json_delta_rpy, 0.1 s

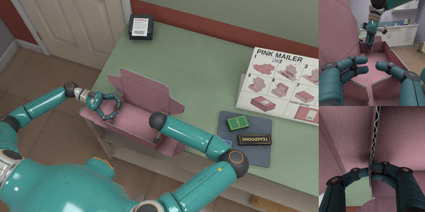R 468 -135 37, 32 -1 -95, 0 100 -1, 0, tips 0 -11 129, 12 4 130, -12 4 130. L 448 78 82, -5 -99 -11, -99 6 -12, 14, tips 0 16 129, 12 -16 130, -12 -14 130. Base. Camera 10 -302 1232, 41 17 -90, 35 -94 -2

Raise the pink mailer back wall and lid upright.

{"right": {"thumb": {"thumb_x": 0.0, "thumb_y": -2.1, "thumb_z": 0.0}, "index": {"index_x": 0.0, "index_y": 2.7, "index_z": 1.1}, "middle": {"middle_x": 0.0, "middle_y": 2.1, "middle_z": -0.1}}, "left": {"grip": 0.15, "middle": {"middle_x": 0.0, "middle_y": -1.0, "middle_z": 0.0}}}
